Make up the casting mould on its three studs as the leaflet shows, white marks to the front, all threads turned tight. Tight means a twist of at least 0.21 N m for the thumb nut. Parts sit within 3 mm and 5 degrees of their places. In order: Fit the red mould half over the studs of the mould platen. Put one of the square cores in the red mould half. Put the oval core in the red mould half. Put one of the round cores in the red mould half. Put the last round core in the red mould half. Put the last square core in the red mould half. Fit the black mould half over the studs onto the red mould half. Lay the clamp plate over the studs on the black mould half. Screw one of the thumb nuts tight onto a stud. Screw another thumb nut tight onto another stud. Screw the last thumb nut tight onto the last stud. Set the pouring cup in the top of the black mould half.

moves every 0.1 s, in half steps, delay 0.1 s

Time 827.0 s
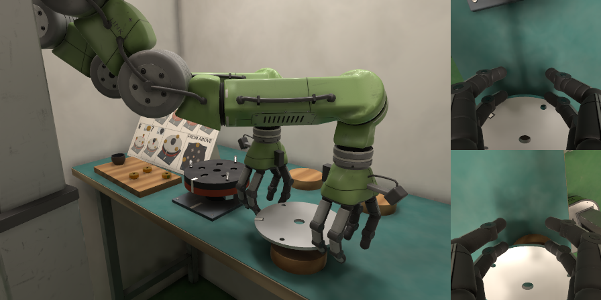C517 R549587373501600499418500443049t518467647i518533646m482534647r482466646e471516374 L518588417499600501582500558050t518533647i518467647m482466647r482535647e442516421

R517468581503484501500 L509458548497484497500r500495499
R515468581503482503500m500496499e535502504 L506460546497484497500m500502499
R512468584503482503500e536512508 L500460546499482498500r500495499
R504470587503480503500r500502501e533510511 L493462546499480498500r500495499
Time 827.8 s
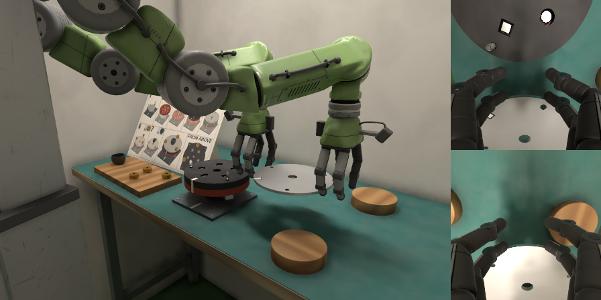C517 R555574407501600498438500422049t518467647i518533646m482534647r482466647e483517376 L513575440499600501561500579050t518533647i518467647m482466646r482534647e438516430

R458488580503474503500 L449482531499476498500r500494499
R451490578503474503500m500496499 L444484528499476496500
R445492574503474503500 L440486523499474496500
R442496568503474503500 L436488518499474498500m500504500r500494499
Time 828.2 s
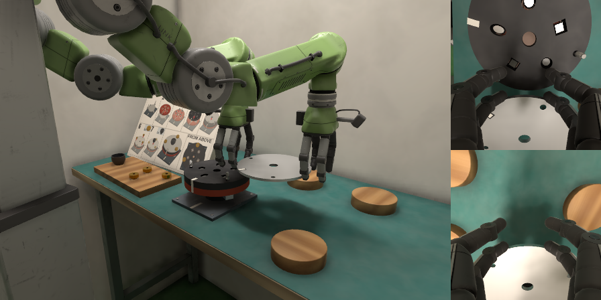C517 R548572423501600499454500411049t518467647i518533646m482534647r482467647e484516379 L500573448499600500546500589050t518533647i518467647m482466647r482534647e427519432

R437498566501474504500m500495499 L435490514499474498500
R434498563501472502500r500503499 L434492510499474498500
R431498559501472502500 L435494508499474498500
R430500557501474504500 L435494508499474498500m500504500
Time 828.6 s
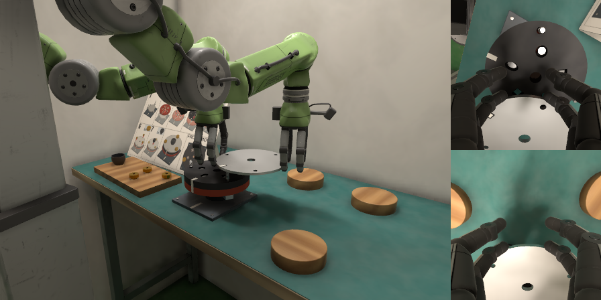C517 R536572437502600499473500404049t518467647i518533646m482534647r482467647e483516380 L485573451499600500527500596050t518533647i518467647m482466647r482533647e414521431

R428500558501474504500 L435494508499472498500r500494499
R426500559501472504500 L437494507499472498500m500505500
R429500556501474504500m500494500 L442494508501474497500m500505499e452506486
R436502549501478504500m500494499 L450496507501478497500
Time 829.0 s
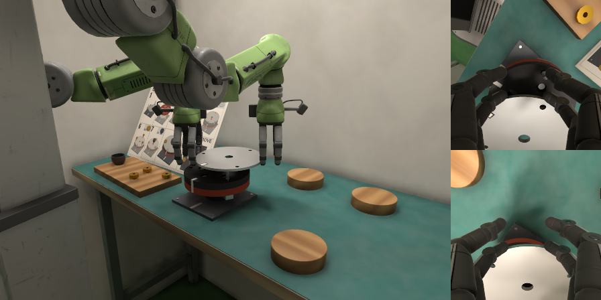C517 R523572449502600500492500400049t518467647i518533646m482534647r482466646e482516383 L470573453499600500507500600050t518533647i518467647m482466647r482533647e400522428

R454510533501484504500 L470504503499486498500m500506499
R471516515r500504500 L488510502499492498500
R485514505 L500508500m500505499
hold
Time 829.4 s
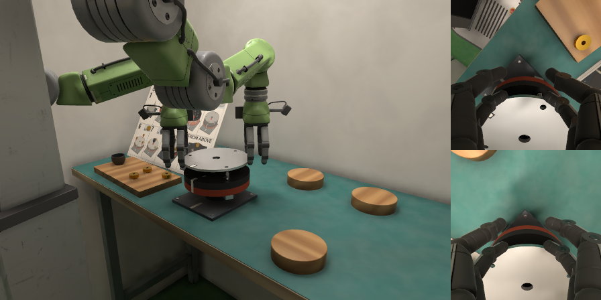C517 R516575455501600500502500400049t518467647i518533646m482533647r482466647e482517386 L463575454499600499498501600050t518533647i518467647m482466647r482533647e393523426

hold
Lm500505499r500493498
Rr500505500 L508494498
R491502497499498503500 L509496495
R492506496 L510498493501498496500
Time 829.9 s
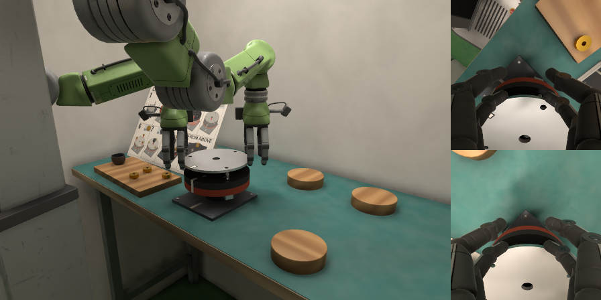C517 R516575455501600500502500400049t518467647i518533646m482533647r482466647e482518386 L463576454498600500498500600050t518533647i518467647m482467647r482533647e393523425

R493510498501498502500r500505499 L509504495
R491514499 L510508497
hold
L508496500m500506499
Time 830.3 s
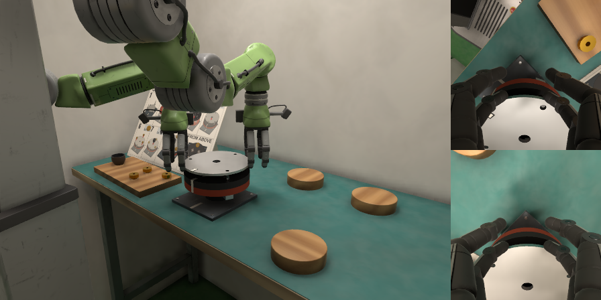C517 R517577455501600501503500400049t518467647i518533646m482533647r482467647e482518386 L463578454499600500497500600050t518533647i518467647m482467647r482533646e393524425

R491500497
hold
R491502497 L508494498r500493499
R491508499 L508500498
R491516499r500505499e501496502 L508508500
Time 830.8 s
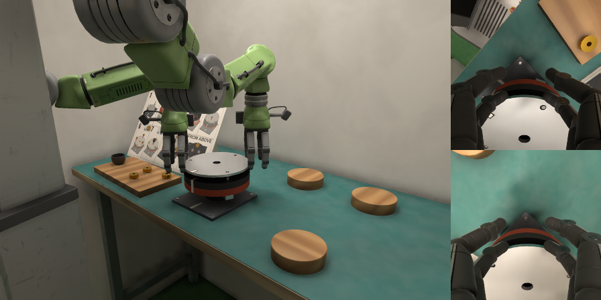C517 R516578455501600501503501400049t518467647i518533646m482533647r482467647e482519386 L463578454499600500497500600050t518533647i518467647m482467647r482533646e393524425

R491518499 L508512500r500492499
R491516497 L508512498
R491510497 L508504498
Rm500494499
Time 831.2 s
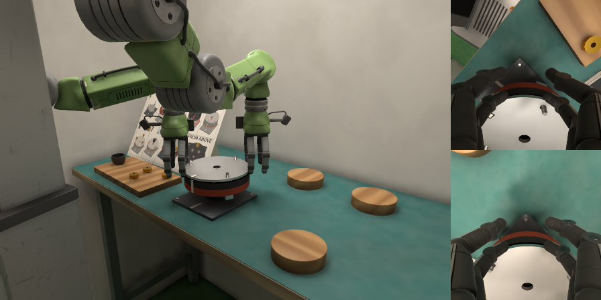C517 R516581455501600500503500400049t518467647i518533646m482533647r482467647e482519386 L463582454499600500497500600050t518533647i518467647m482467647r482533647e392525425

R491500499
hold
R493498498 L506494498t500497500i500503500r500493499
R504488499 L495486497t500497499i500504499m500504499r500495499
R519478494 L484476501501496497500t500493498i500509498m500510498r500490498
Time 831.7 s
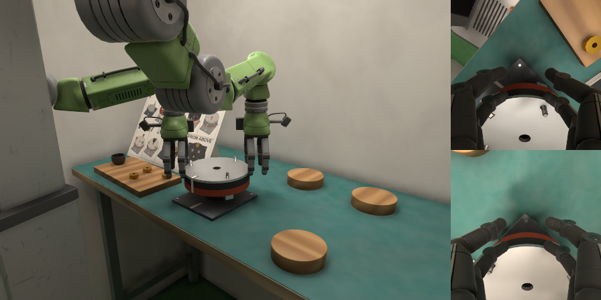C517 R517582455500600500503500400049t518467647i518533646m482533647r482467647e482519386 L463582454499600500497500600047t518531647i518468647m482467647r482533647e392525425

R538464474r500504499 L478466515500478500500t500489498i500515497m500515497r500485497
R550460447m500502500r500498500 L478460532500454500500t500488497i500517496m500516496r500484496
R562470430m500505501r500496501 L479472546500430500500t500504502i500495502m500495502r500505502
R567486425 L478494557500414500500t500508502
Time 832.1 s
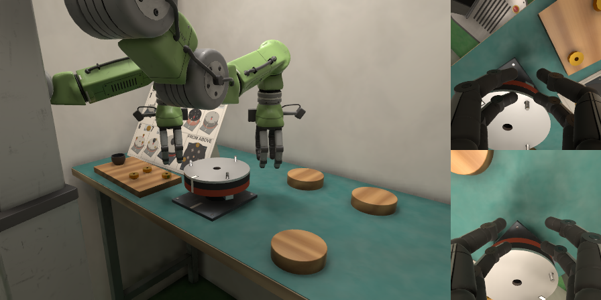C517 R525574448500600501503501400049t518467647i518533646m482529646r482470646e483517384 L459575458501600500473500596020t518520644i518484643m482483643r482517643e390522424

R565494427 L476514564501408502500e513502507
R561494433 L476524564501408502500e513506508
R558494436497500499500 L476534564502408499500e511506509
R558494436 L475538562502408499500e512506511
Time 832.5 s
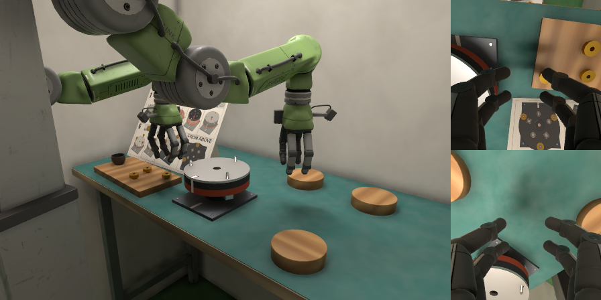C517 R539573433499600501503501400049t518467647i518533646m482533647r482468647e483515380 L454578472500600499418500557041t518528646i518472647m482472647r482528647e393522426

R559494433 L474540558502412499500
R560494429 L477538553503420501500
R565492425 L484538536503446501500
R569492424 L493536517502472499500
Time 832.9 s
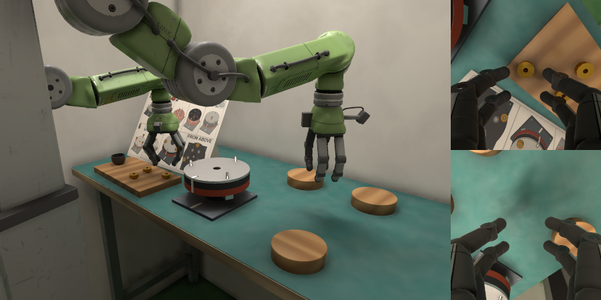C517 R553572418499600501503501400049t518467647i518533646m482533647r482468647e486514379 L449587485500600499400500498041t518529646i518471647m482471647r482529647e396523429

R556494437 L497522505502490499500
R538494455 L498506501
R519496475
hold
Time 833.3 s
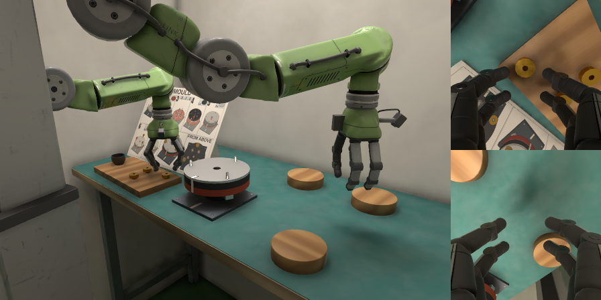C517 R564571406500600501503501400049t518467647i518533646m482533647r482468647e491513379 L449591486500600500400500491041t518529646i518471647m482471647r482529647e397524430

L497500499
hold
hold
hold
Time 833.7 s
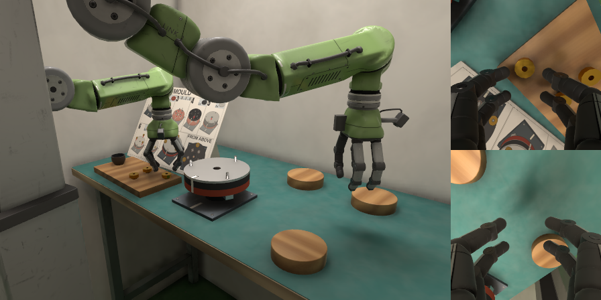C517 R564571406500600500503500400049t518467647i518533646m482533647r482468647e492512379 L449591486500600500400500491041t518529646i518471647m482471647r482529647e396524430

L500498500
hold
hold
L499500498
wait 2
L498510501
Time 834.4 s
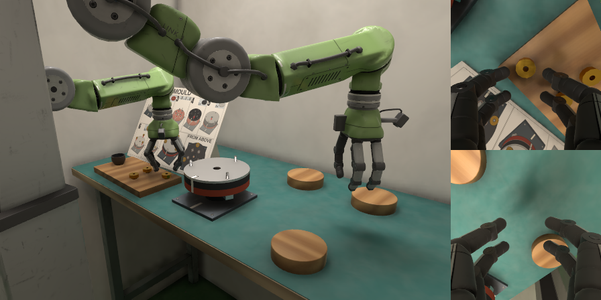C517 R564571406500600500503500400049t518467647i518533646m482533647r482468647e492512379 L449591486500600500400500491041t518529646i518471647m482471647r482529647e397524430

L500520500
L500524500
L497522499
L497514499
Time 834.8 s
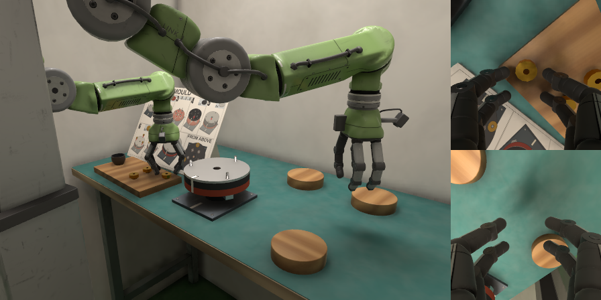C517 R564571406500600500503500400049t518467647i518533646m482533647r482468647e492512379 L449595486500600500400500491042t518529646i518471647m482471647r482529647e397525430

hold
hold
hold
Lt500495500i500506500m500506500r500494500
Lt500489500i500512500m500511500r500488500
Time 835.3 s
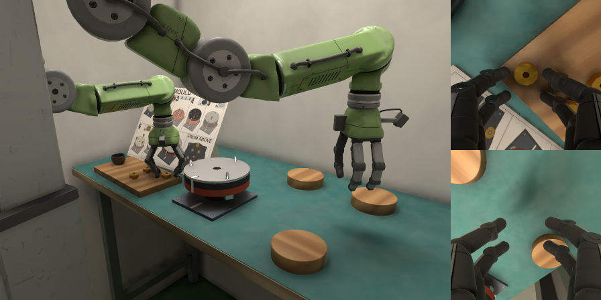C517 R564571406500600500503500400049t518467647i518533646m482533647r482468647e492512379 L449597486500600500400500491042t518529646i518471647m482471647r482529647e397525430

Lt500496500i500503499m500503499r500497499
Lt500495499i500508498m500508498r500492498
Lt500491497i500515495m500514495r500486495
Lt500486495i500522492m500521493r500479493
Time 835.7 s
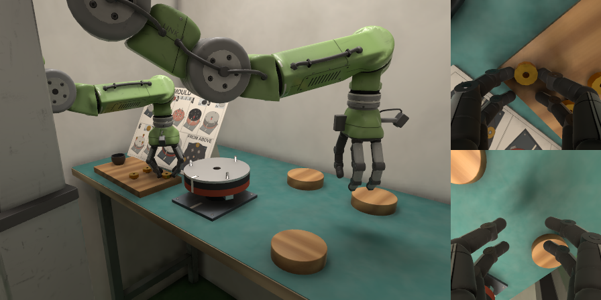C517 R564571406500600500503500400049t518467647i518533646m482533647r482468647e492512379 L449597486500600500400500491028t518522646i518478646m482479646r482521646e397525430

L499484498500498500500t500486495i500519493m500516494r500484494
L501456497t500485495i500519493m500509497
L514430483500482500500r500494498
L534414456500456500500i500520493
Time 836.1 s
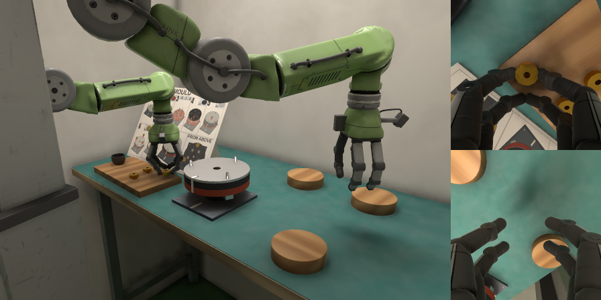C517 R564571406500600500503500400049t518467647i518533646m482533647r482468647e492512379 L449593486500600500400500490023t518520646i518481646m482494641r482506641e397524430

L554412433500432500500
L569422418498414501500
L576440409497404499500
L581460404497398499500
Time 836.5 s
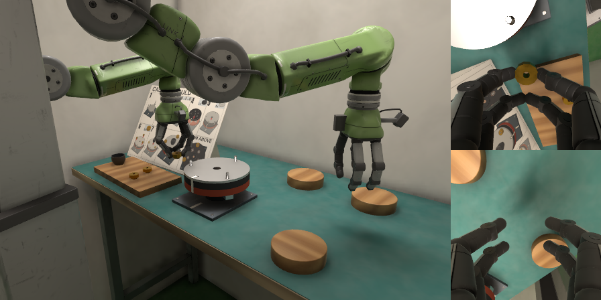C517 R564571406500600500503500400049t518467647i518533646m482533647r482468647e492512379 L460575474500600501415500447023t518519646i518481646m482494642r482506642e397517429

L584478399497396499500
L583490397497394499500e546478500
L582498399499396498500e554486498
L580500402499398498500
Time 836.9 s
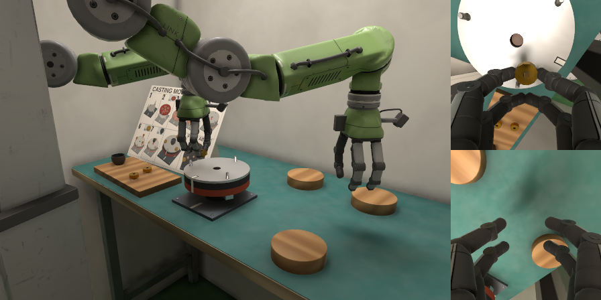C517 R564571406500600500503500400049t518467647i518533646m482533647r482468647e492512379 L478570453499600501476500403023t518519646i518481646m482494642r482506642e405511429

L565508419499416498500
L540524448497448499500
L518528476497474499500
L504514492
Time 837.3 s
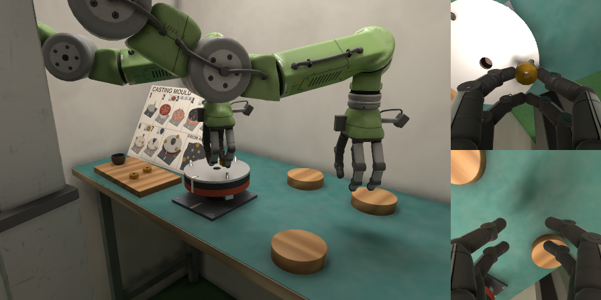C517 R564571406500600500503500400049t518467647i518533646m482533647r482468647e492512379 L492572436499600501534501406023t518519646i518481646m482494642r482506642e416508428

hold
L497498499
L497498499499500498500
hold
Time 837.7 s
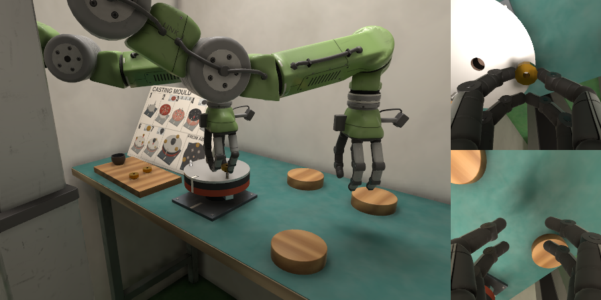C517 R564571406500600500503500400049t518467647i518533646m482533647r482468647e492512379 L493574435499600500538500408023t518519646i518481646m482494642r482506642e416508428

hold
L501500496500480500500
L502502493500460500500
L503506495502462499500
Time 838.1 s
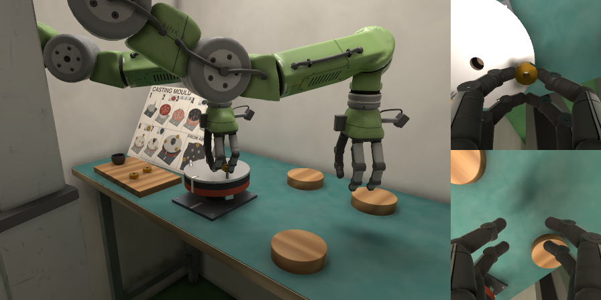C517 R564571406500600500503500400049t518467647i518533646m482533647r482468647e492512379 L493574435500600500543500410023t518519646i518481646m482494642r482506642e416508428

L501510496502472499500
L499516496500484500500
L497518499
L498512501499500498500
